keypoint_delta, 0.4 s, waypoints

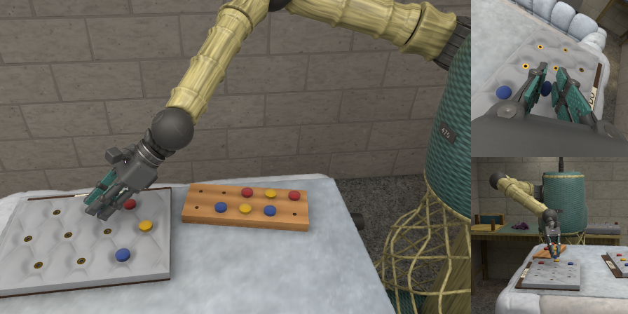R -291 570 596, -71 65 -29, -38 0 93, 19. Camera 681, 0 60 80, 100 0 0

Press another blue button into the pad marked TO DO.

R485509490492499517506499481
